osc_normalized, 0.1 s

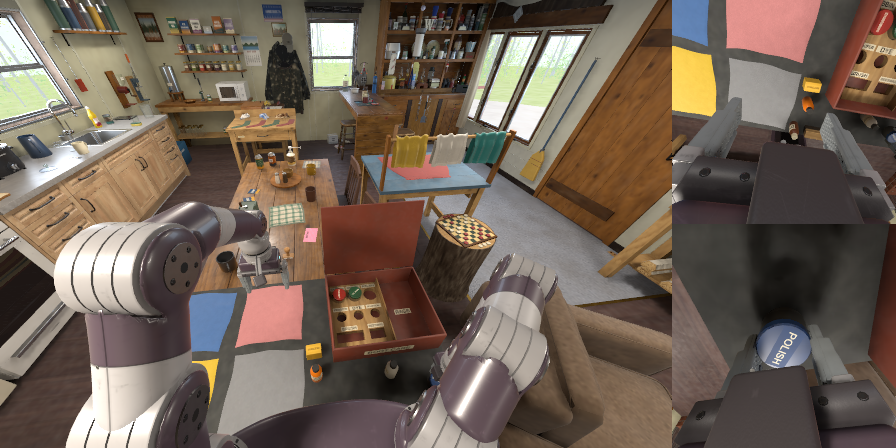R 221 -377 35, 0 0 -100, 100 -1 0, 56. L 433 131 357, 0 0 -100, 0 -100 0, 94. Base. Camera 27 -13 896, 77 -10 -63, -13 -99 0

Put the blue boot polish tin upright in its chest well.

[0.000, 0.001, 0.025, 0.000, 0.000, 0.000, -0.08, 0.000, 0.000, 0.000, 0.000, 0.000, 0.000, -1.00, 0.000, 0.000, 0.000]
